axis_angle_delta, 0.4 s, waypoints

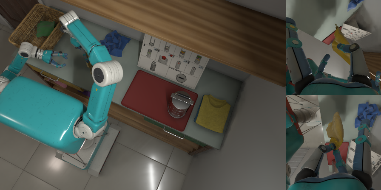R 384 -58 380, 1 -1 -100, 66 -75 1, 0, tips 0 -2 123, 83 0 119, 0 4 127, -76 0 122. L 350 120 175, 28 -84 -47, 95 33 -1, 30, tips 0 22 123, 96 0 108, 0 -22 123, -90 0 114. Base. Camera -44 -583 1330, 31 14 -94, 40 -92 0

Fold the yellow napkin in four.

right position: 0.4 -0.7 0.0; rotation: 0.00 0.01 -1.00 9.3; gripper: 0.0; thumb: 0.0 2.8 -2.3; index: 0.2 0.0 -0.2; middle: 0.0 -4.6 -4.1; ring: 0.0 0.0 0.0
left position: -0.3 -0.9 -0.1; rotation: -0.19 -0.35 0.92 1.5; gripper: 3.0; thumb: 0.0 0.1 0.1; index: 0.0 0.0 0.0; middle: 0.0 -0.1 0.0; ring: -0.2 0.0 -0.2
base: 0.0 0.0 0.0
